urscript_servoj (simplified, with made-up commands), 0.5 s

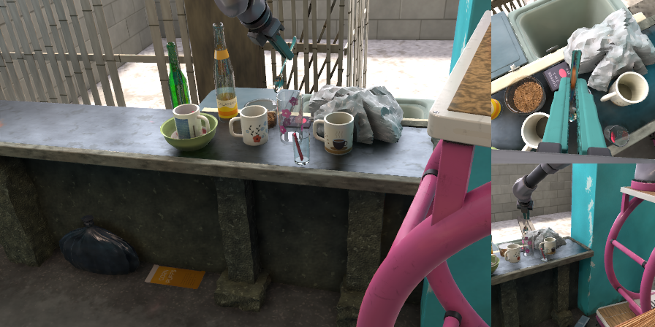R joints -20 86 -58 88 -132 -38 89, 784 -417 248, -13 -63 -76, -95 31 -9, 7. Camera 255 625 654, 47 -71 -52, -86 -50 -9
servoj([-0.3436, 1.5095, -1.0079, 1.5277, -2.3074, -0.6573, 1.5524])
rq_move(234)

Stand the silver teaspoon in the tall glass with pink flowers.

servoj([-0.3476, 1.5839, -1.0568, 1.5138, -2.3759, -0.6003, 1.4462])
rq_move(255)
